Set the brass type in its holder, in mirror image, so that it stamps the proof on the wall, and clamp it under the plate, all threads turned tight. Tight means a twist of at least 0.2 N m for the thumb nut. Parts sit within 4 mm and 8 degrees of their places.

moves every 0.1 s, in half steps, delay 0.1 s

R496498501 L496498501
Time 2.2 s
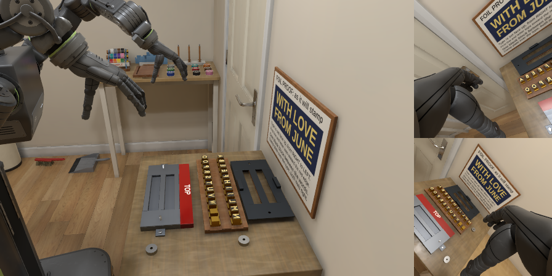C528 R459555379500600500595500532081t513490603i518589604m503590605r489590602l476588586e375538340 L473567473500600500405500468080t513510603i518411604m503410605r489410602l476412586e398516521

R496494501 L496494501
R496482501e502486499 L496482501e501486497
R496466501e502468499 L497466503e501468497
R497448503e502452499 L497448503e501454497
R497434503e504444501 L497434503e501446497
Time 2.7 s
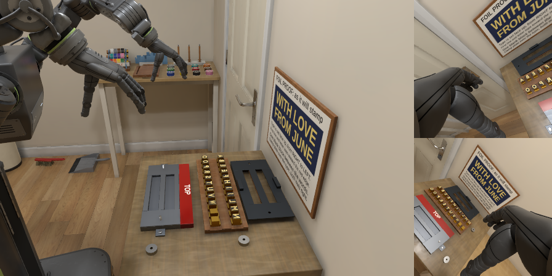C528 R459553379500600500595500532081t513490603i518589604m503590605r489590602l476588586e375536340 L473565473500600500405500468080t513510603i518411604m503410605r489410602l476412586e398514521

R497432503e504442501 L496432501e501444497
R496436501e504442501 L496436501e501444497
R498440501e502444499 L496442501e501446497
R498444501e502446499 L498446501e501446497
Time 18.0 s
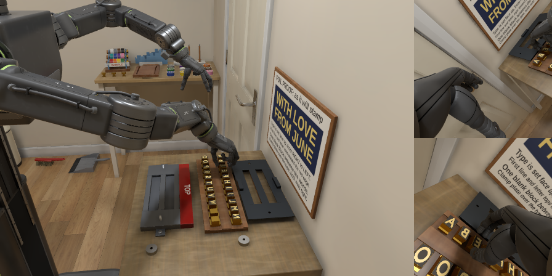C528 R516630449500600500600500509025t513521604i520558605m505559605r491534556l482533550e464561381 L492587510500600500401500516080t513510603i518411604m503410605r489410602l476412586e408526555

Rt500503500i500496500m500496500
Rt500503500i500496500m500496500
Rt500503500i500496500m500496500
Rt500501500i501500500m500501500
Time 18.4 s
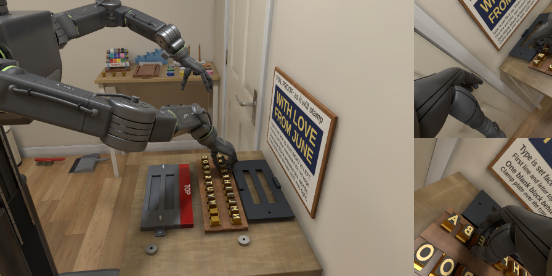C528 R516632449500600500600500509018t513524604i520554605m505554605r491534556l482533550e464562381 L492587510500600500401500516080t513510603i518411604m503410605r489410602l476412586e408526555

Rt500508498i500497499m500497499r500500499l500500499
Rt501516495i499494498m500494497r500500497l500500498
R500498496t502520493i498491497m499491496
R500492496i498491497l501500498e504488504
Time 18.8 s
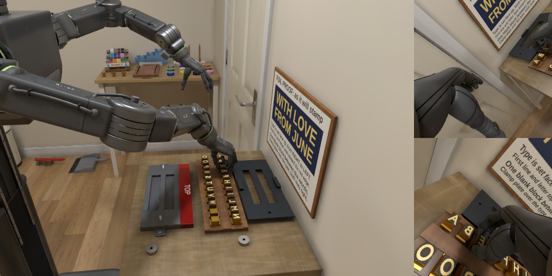C528 R516632449500600500600500509016t513525604i520554605m506554605r492534554l482533549e463562381 L492587510500600500401500516080t513510603i518411604m503410605r489410602l476412586e408526555

R498482496t502519493i498489496m499490496r500500498l501500498e504486498
R498468498r500500498e506480496
R494460498i499489497r500500498l500500498
R476456494r500500498l500500498
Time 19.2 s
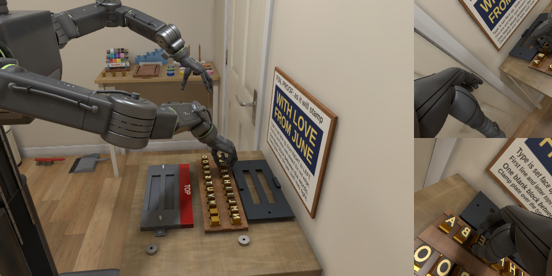C528 R516629449500600500600500509015t513526604i519553605m505553605r492534551l483533547e464560381 L492587510500600500401500516080t513510603i518411604m503410605r489410602l476412586e408526555

R452460490
R420474484r500500498l500501498
R396484480e500492456
R378492478e504476464
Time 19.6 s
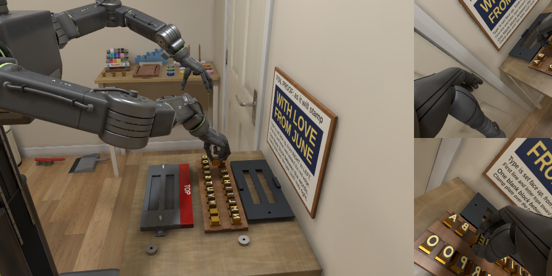C528 R508623448500600500600500509015t513526604i520553605m505553605r492534549l482534545e465558376 L492587510500600500401500516080t513510603i518411604m503410605r489410602l476412586e408526555

R372496476r500501498l500501499e510454480
R368498476e512442494
R368500474e514432512
R368500472498498502500e514426526
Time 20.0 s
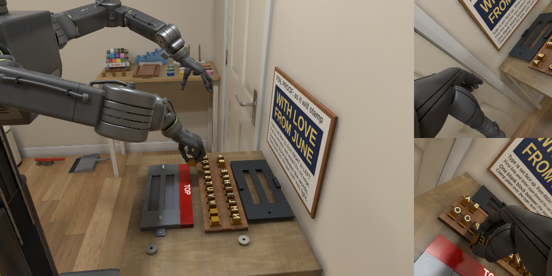C528 R488623445501600501600499509015t513526604i520553605m505553605r492535547l482535543e466552371 L492587510500600500401500516080t513510603i518411604m503410605r489410602l476412586e408526555

R370502472e512430540
R386512474r500501500l500500499e506462542
R408520478e502488536
R440520484e500502526
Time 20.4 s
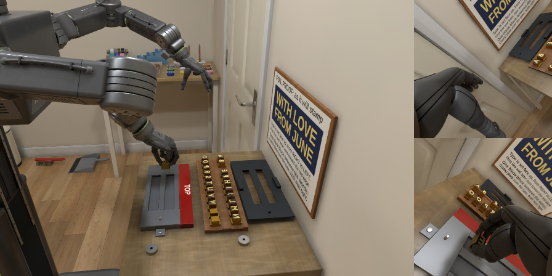C528 R469624441501600500600499510015t513526604i520553605m505553605r492535547l482535543e468542376 L492587510500600500401500516080t513510603i518411604m503410605r489410602l476412586e408526555

R466512490e500502514
Re500500506
hold
hold
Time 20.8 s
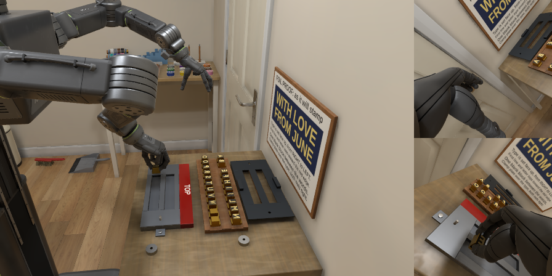C528 R464626440500600500600500510015t513526604i520553605m505553605r492536547l481535543e468543379 L492587510500600500401500516080t513510603i518411604m503410605r489410602l476412586e408526555

hold
R496508500504500500500
R494518500506500500500
R494526500
R496528500
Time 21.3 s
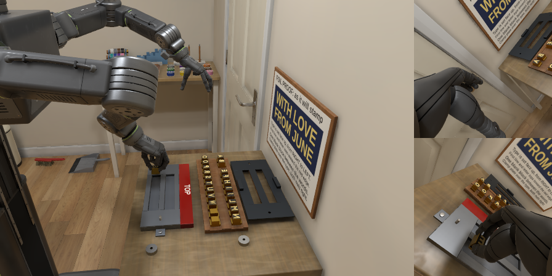C528 R463627440500600501600500510015t513526604i520553605m505553605r492536547l481535543e468544379 L492587510500600500401500516080t513510603i518411604m503410605r489410602l476412586e408525555

R496524500
R498520500
R498512500
R498506500
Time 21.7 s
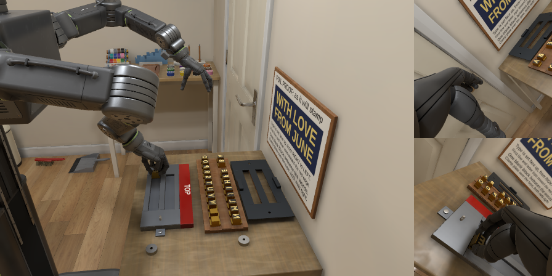C528 R463631441500600502600500510015t513526604i520553605m505553605r492536547l481535543e467547380 L492587510500600500401500516080t513510603i518411604m503410605r489410602l476412586e408525555

hold
hold
hold
R498500500t501510497i499494498m500495498
Rt501500500i500499500m500499500
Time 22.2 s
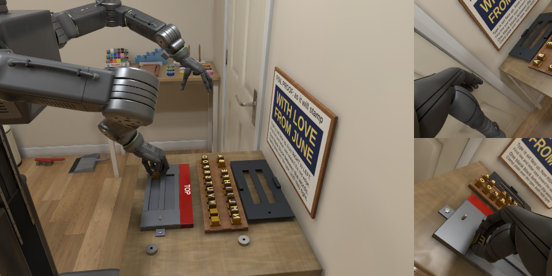C528 R463632441500600502600500510015t513526604i520553605m505553605r492536547l481535543e467548380 L492587509500600500401500516080t513510603i518411604m503410605r489410602l476412586e408525555

Rt500499500i500501500m500501500
Rt500499500i500502500m500502500
Rt500499500i500502500m500502500
Rt500498500i500503500m500503500
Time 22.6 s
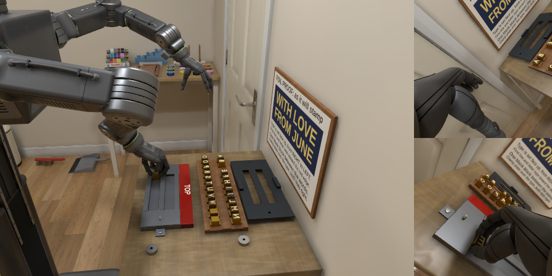C528 R463632441500600502600500510018t513524604i520555606m505555605r492536547l481535543e467548380 L492587510500600500401500516080t513510603i518411604m503410605r489410602l476412586e408525555

Rt500494500i500506500m500506500r500500501l500499503
Rr500498505
Rl501499505
Rt500498500r500499503l501499502
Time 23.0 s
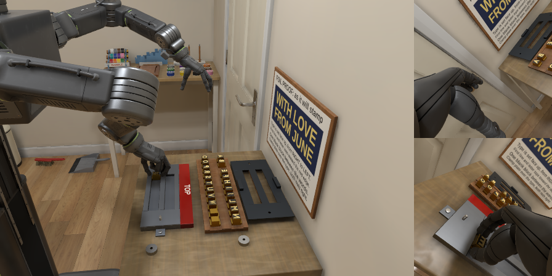C528 R463632441500600502600500510028t512519604i520560606m505560605r492535549l481534545e467548380 L492587510500600500401500516080t513510603i518411604m503410605r489410602l476412586e408525555

Rr500500502l500500501
Rr500500502l500500501
R498496498
R498490498r500500502e502488504
R498480498r500500502l500500501
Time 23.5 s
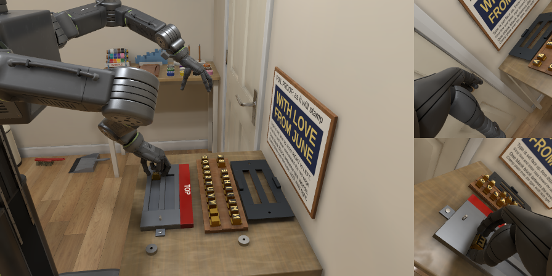C528 R463632441500600502600500510031t512517604i520561606m505562605r492534553l482533548e467548380 L492587510500600500401500516080t513510603i518411604m503410605r489410602l476412586e408525555

R498470498l500500501
R506466490l500500501
R524468474l501499502
R548476454
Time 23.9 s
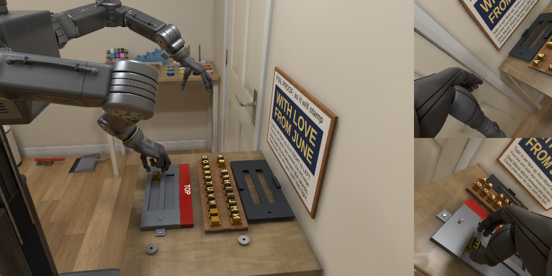C528 R464628441500600502600500510031t512517604i520561606m505562605r492534555l482533549e467545380 L492587510500600500401500516080t513510603i518411604m503410605r489410602l476412586e408526555

R572484436e496462428
R588492422e492462418
R596496414
R598498412e478488402
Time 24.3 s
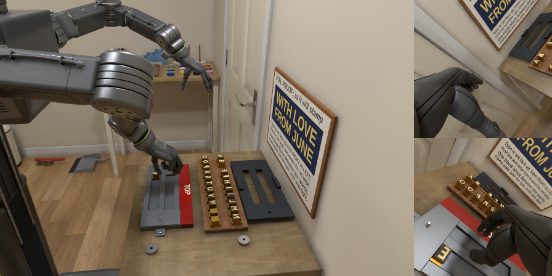C528 R475626431500600502600500510031t512517604i520561606m505562605r492534555l483532550e467539369 L492587509500600500401500516080t513510603i518411604m503410605r489410602l476412586e408525555

R600498410e468514390
R602498408498502498500e462532392
R602500406
R600500406
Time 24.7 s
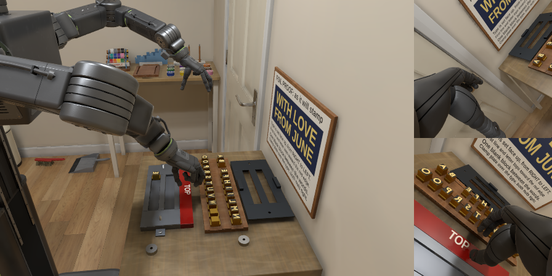C528 R491625417499600502600500509031t512517604i520561606m505562605r492534555l483532550e463539353 L492587510500600500401500516080t513510603i518411604m503410605r489410602l476412586e408526555

R600498408
R602496410498500498500e476504456
R602498410
R592500416
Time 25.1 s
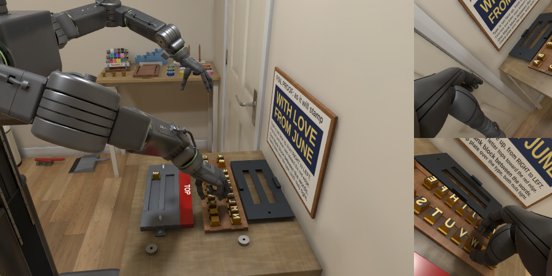C528 R508625403500600501600500509031t512517604i520561606m505562605r492534555l483532550e459540343 L492587509500600500401500516080t513510603i518411604m503410605r489410602l476412586e408526555

R578500428
R556500448
R532500470
hold
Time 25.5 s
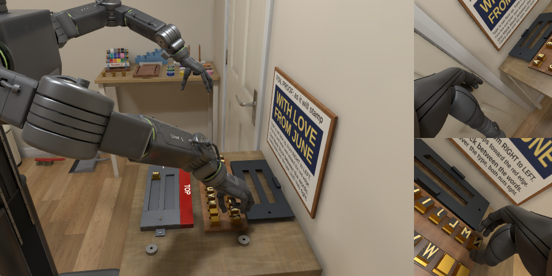C528 R520626392500600500600500509031t512517604i520561606m505562605r492534556l483532550e457541340 L492587509500600500401500516080t513510603i518411604m503410605r489410602l476412586e408525555

hold
hold
hold
R498516502500498500500t500505500i500494500m500496500
R498532502
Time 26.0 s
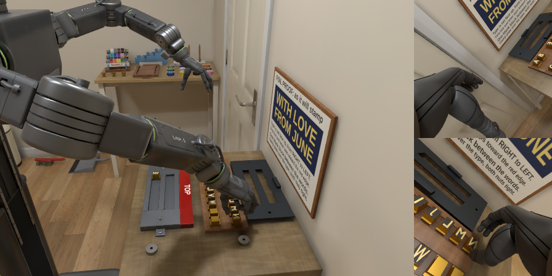C528 R521626391500600500600500509031t512517604i520561606m505562605r492534556l483532550e457541340 L492587509500600500401500516080t513510603i518411604m503410605r489410602l476412586e408525555

R498534502500496500500i500494499m500496500
R498526500t500504500i500494499m500496500
R498514500t500504500i500495500m500496500
R498506500500500500500m500496500
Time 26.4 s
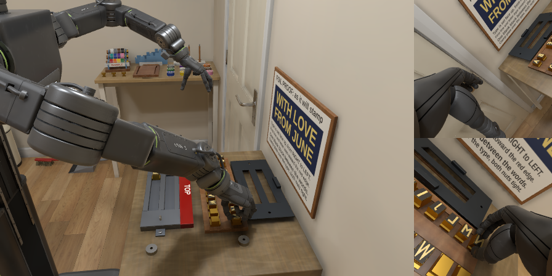C528 R522631391500600500599500511019t512523604i520554605m505556605r492534555l483532550e457544341 L492587509500600500401500516080t513510603i518411604m503410605r489410602l476412586e408525555

Rt500499500i500502500m500496500
Rt500501500i500498500m501500500
Rt501510498i499494499m500497499r500500499l500501499
Rt502518494i499490497m500494497r500500497l500500498
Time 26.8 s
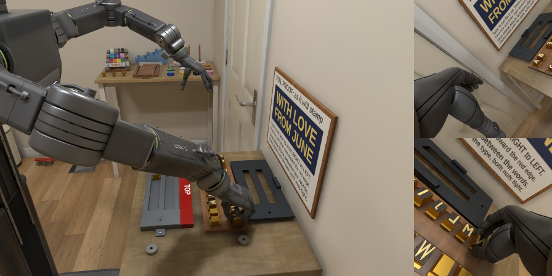C528 R522631392500600500599500511019t512522605i520553605m505554605r492534555l483532550e457544341 L492587509500600500401500516080t513510603i518411604m503410605r489410602l476412586e408525555

Rt503522492i498489496m499491496
R498498498l500500498
R498492498i498488496m500490496r500500498l501500498
R498482498r500500498
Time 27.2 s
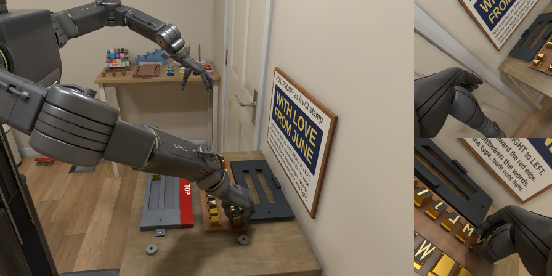C528 R522631392500600500599500511015t512525604i519552606m505553605r492534553l482533548e457544341 L492587509500600500401500516080t513510603i518411604m503410605r489410602l476412586e408525555

R498468500t502520493r500500498l501500498e502480498
R494458502e500472494
R476456516r500500498l500500498e498472492
R456460532e498478494
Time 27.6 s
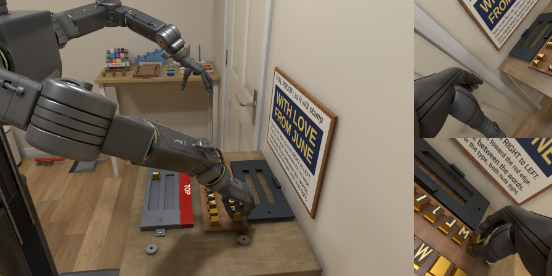C528 R521627392500600500599500511015t512525604i520552606m506553605r492534551l483533546e457542341 L492587509500600500401500516080t513510603i518411604m503410605r489410602l476412586e408526555

R426474554e500492500
R404486570r499501498l500501499e504502508
R388494582e510508518
R382498588
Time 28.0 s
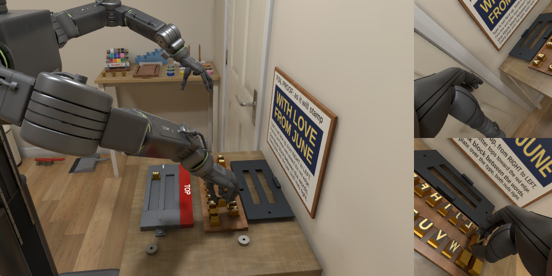C528 R510623400500600500599500510015t512525604i520552606m506553605r492534549l482533544e457539339 L492587509500600500401500516080t513510603i518411604m503410605r489410602l476412586e408525555

R380498590
R380498588t503520493r500501499l500501499
R380498588500502500500e526528560
R380498588e530526574
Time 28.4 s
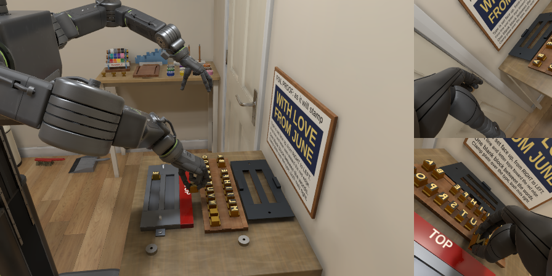C528 R491623415500600500599500510015t512525604i520552606m506553605r492535548l482534543e459542344 L492587509500600500401500516080t513510603i518411604m503410605r489410602l476412586e408526555

R380498590e534518594
R382500588e536502612
R396510576500500502500e532486626
R414518560e524478624
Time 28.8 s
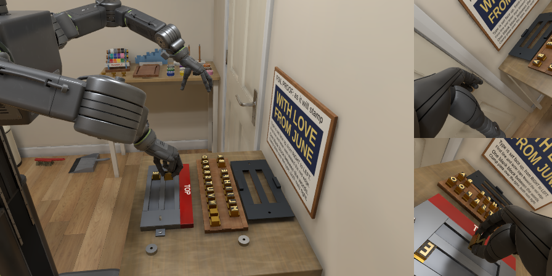C528 R473623429500600500600500510015t513525604i520552606m506553605r492535547l482535543e464546358 L492587509500600500401500516080t513510603i518411604m503410605r489410602l476412586e408526555

R446516536e514480588
R470510516e506486552
Re502492520
hold
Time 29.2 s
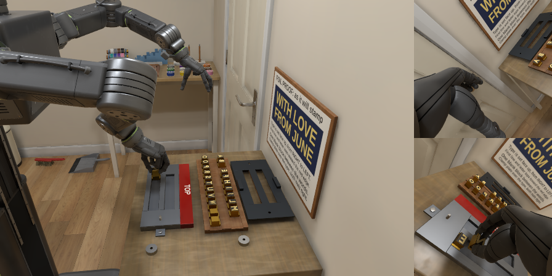C528 R464626435500600500600500509015t513525604i520552606m506553605r492535547l482535543e467543374 L492587510500600500401500516080t513510603i518411604m503410605r489410602l476412586e408526555

hold
hold
R498508500502508498500e502496516
R496518500504516498500e502496530
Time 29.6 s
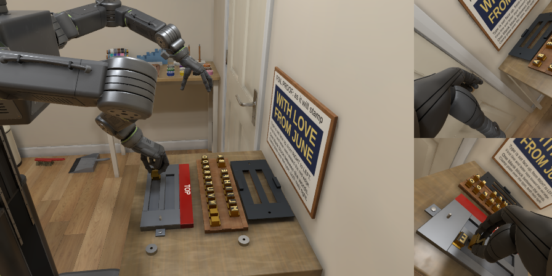C528 R464626435500600500600500509015t513525604i520552606m506553605r492535547l482535543e468542375 L492587509500600500401500516080t513510603i518411604m503410605r489410602l476412586e408526555

R496526500e500504534
R496528502e500508526
R498526500502504500500
R498520500
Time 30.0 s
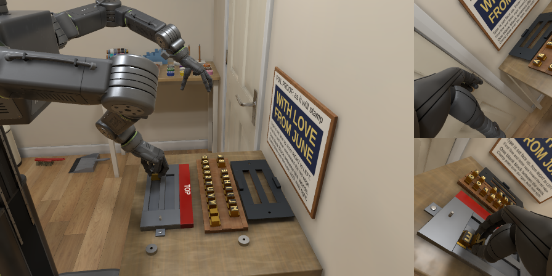C528 R463630436501600501600499503015t513525604i520552606m506553605r492535547l482535543e468543379 L492587510500600500401500516080t513510603i518411604m503410605r489410602l476412586e408526555

R498512500
hold
R498502500
hold
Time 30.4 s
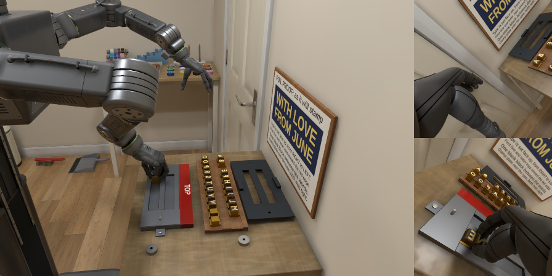C528 R464632436500600502600500502015t512525604i520552606m506553605r492535547l482535543e467545380 L492587509500600500401500516080t513510603i518411604m503410605r489410602l476412586e408526555

hold
Rt501511497i499494498m499495498
Rt501500500i500499500m500499500
Rt500499500i500501500m500501500
Rt500499500i500502500m500502500
Rt500499500i500502500m500502500
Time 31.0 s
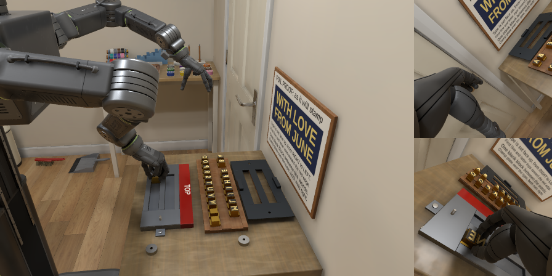C528 R464632436500600502600499502017t512524605i520552606m506554605r492535547l482535543e467545380 L492587509500600500401500516080t513510603i518411604m503410605r489410602l476412586e408526555

Rt500498500i500503500m500503500
Rt501493500i500508500m500507500r500499503l500500501
Rt501494500m500505500l500498505
R498500498t500496500r500498504
Rt500499500m500501500r500500505l500499502
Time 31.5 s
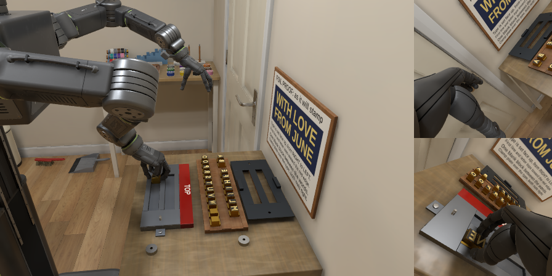C528 R463632436500600502600499502030t513518605i520560606m506561605r492534549l482534544e467545380 L492587510500600500401500516080t513510603i518411604m503410605r489410602l476412586e408526555

Rr500500504l500500501
Rl501500501
R498496498r500500502
R498490498l500500501
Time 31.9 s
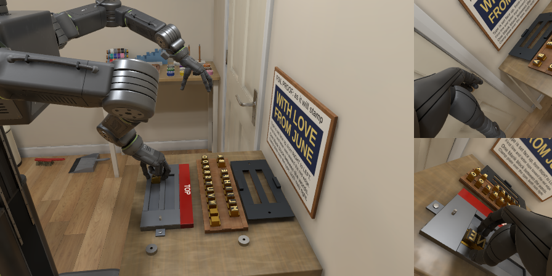C528 R463632436500600502600499502032t513517605i520562606m506561605r492534554l482533547e467545380 L492587510500600500401500516080t513510603i518411604m503410605r489410602l476412586e408526555

R498480498l500500502
R498470498
R510466492e502466492
R530468484500498500500
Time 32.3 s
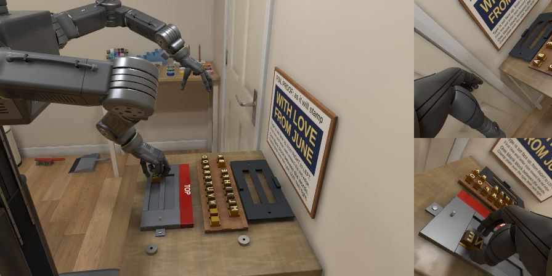C528 R463630436501600502600499502032t513517605i520562606m506561605r492534555l482533550e468543380 L492587510500600500401500516080t513510603i518411604m503410605r489410602l476412586e408526555

R560474472
R588484460498496500500
R610492452498496500500
R620496448498494500500e490488424 Le504498498
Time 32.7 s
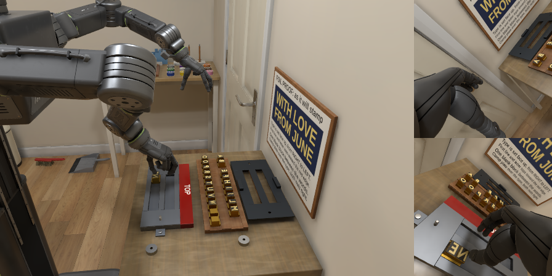C528 R471626433500600501600500503032t513517605i520562606m506561605r492534555l482533550e468537374 L492587510500600500401500516080t513510603i518411604m503410605r489410602l476412586e408526555

R624496446500494500500e484514414
R626496444500494500500e480532412
R618498446500494498500e482528430
R600500452
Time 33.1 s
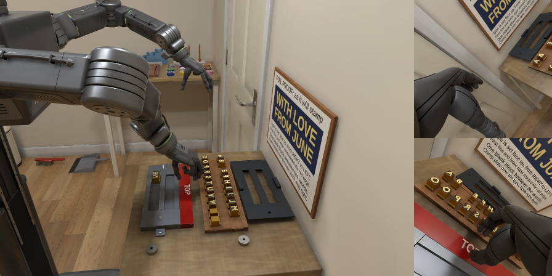C528 R491625425499600501600501506032t513517605i520562606m506561605r492534555l482533550e466537361 L492587510500600500401500516080t513510603i518411604m503410605r489410602l476412586e408526555

R572504464500496498500
R542502478
R518500490
hold
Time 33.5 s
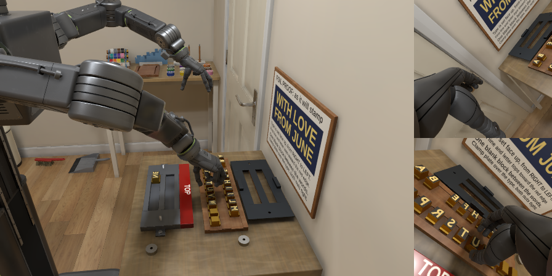C528 R505626419500600500600500509032t513517605i520562606m506561605r492534555l482533550e464539356 L492587509500600500401500516080t513510603i518411604m503410605r489410602l476412586e408526555

hold
hold
R498516500t500505500i500493499m500495500
R496532500500498500500
R496534500t500505500i500493500m500495500
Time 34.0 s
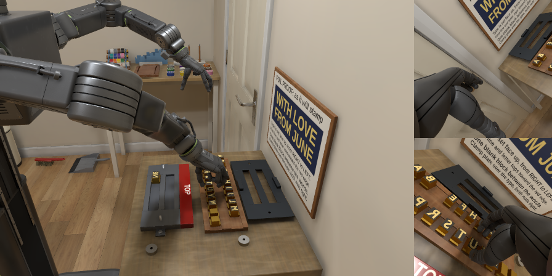C528 R505626419500600500600500509032t513517605i520562606m506561605r492534555l482533550e464540356 L492587509500600500401500516080t513510603i518411604m503410605r489410602l476412586e408526555

R498526500t500505500i500495500m500495500
Rt500504500i500496500m500495500
Rt500504500i500494500m500495500
Rt500501500i500499500m499500500
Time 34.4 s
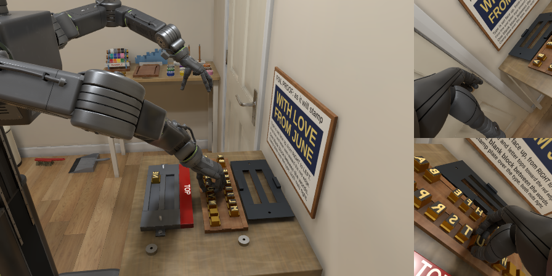C528 R505631419500600500600500510019t513523605i520554605m506555605r492534555l482533550e464543357 L492587509500600500401500516080t513510603i518411604m503410605r489410602l476412586e408526555

Rt501509497i499496498m499497498r500500499l500500499
Rt502517494i499493497m499493497r500500497l500500498
R498500498t502522492i498490496m500490496l501500498
Rt502520493l501501498
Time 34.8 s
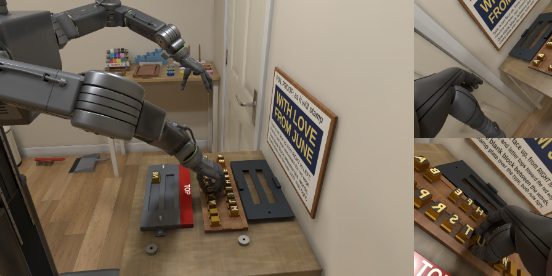C528 R505631419500600500600500510016t513524604i520553605m505553605r492534554l482533549e464544357 L492587509500600500401500516080t513510603i518411604m503410605r489410602l476412586e408526555

R498498498i498489496r500500498l501501498
R498492498r500500498
R498484498i499490497r500500498l500500498
R498470498e502474500
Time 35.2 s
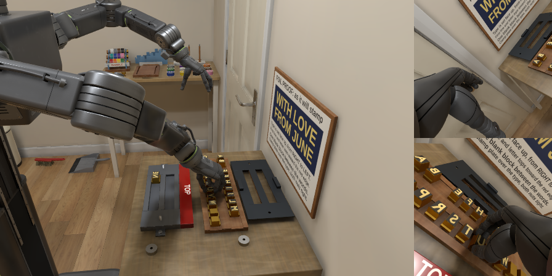C528 R505631419500600500600500510015t513525604i520552605m506553605r492534552l483534547e464544357 L492587509500600500401500516080t513510603i518411604m503410605r489410602l476412586e408526555

R494460500r500500498l500500498e500470494
R476456504e500468494
R452460510
R422474520r500501498l500501499
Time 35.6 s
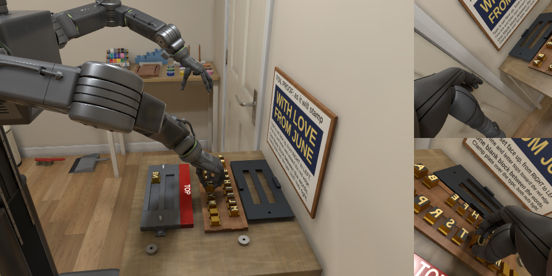C528 R505626419500600500600500510015t513525604i520552605m506553605r492534549l482534545e464539356 L492587509500600500401500516080t513510603i518411604m503410605r489410602l476412586e408526555

R398486528
R382494532e506508522
R376498534
R374498534
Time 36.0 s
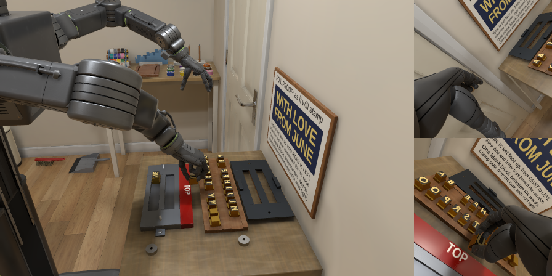C528 R493623423500600500600500510015t513525604i520552605m506553605r492534548l482535544e464539356 L492587509500600500401500516080t513510603i518411604m503410605r489410602l476412586e408526555

R376500534r499501499l500501499e512516552
R390510530e514506570
R410518524e516490578
R442518514e510492562
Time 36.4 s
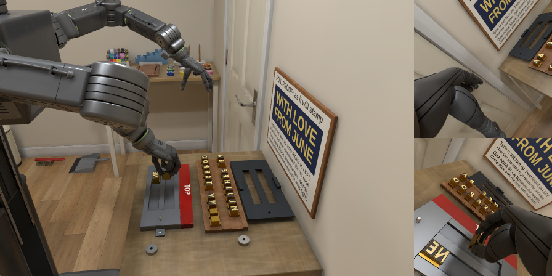C528 R471623429500600500600499510015t513525604i520552605m506553605r491535547l482535543e466541364 L492587509500600500401500516080t513510603i518411604m503410605r489410602l476412586e408525555

hold
hold
R494500496
hold
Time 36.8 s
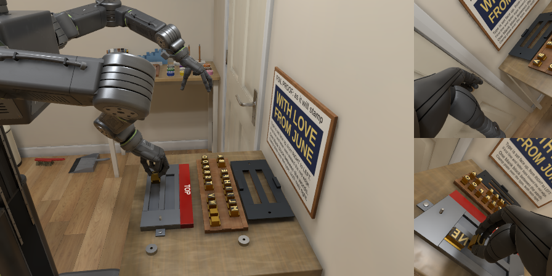C528 R464626431500600500600500510015t513525604i520552605m506553605r491535547l482536543e467540371 L492587510500600500401500516080t513510603i518411604m503410605r489410602l476412586e408526555

hold
R498508500500506500500
R496520502500510500500
R496528502
